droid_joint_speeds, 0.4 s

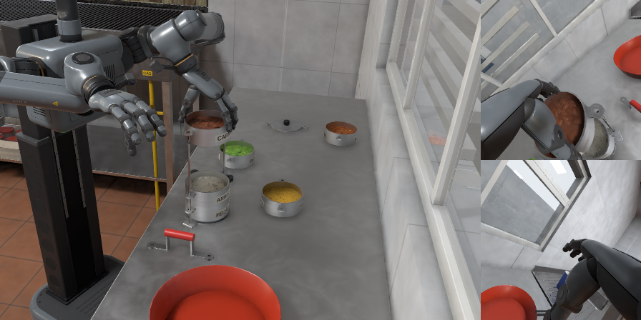R joints 104 101 -101 122 31 -55 95, 649 -346 358, 58 -12 -80, 74 -33 59, 96, tips 17 -27 115, 31 120 115, 6 121 116, -19 121 112. L joints 102 37 -67 80 -111 97 -101, 575 -45 278, -3 -2 -100, -95 -30 3, 96, tips 17 15 121, 30 -112 120, 6 -115 121, -18 -109 121. Torso joints 672. Base. Camera 1217 -935 764, -45 75 -47, 85 53 3

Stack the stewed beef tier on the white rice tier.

[0.00, 0.00, 0.00, 0.00, 0.00, 0.00, 0.00, 0.00, 0.000, 0.000, 0.000, 0.000, 0.000, 0.000, 0.000, 0.000, 0.000, 0.000, 0.000, 0.000, -0.03, 0.02, 0.01, 0.05, -0.01, -0.03, 0.07, 0.00, 0.000, 0.000, 0.000, 0.000, 0.000, 0.000, 0.000, 0.000, 0.000, 0.000, 0.002, -0.002, 0.000, 0.000, 0.000, 0.000]
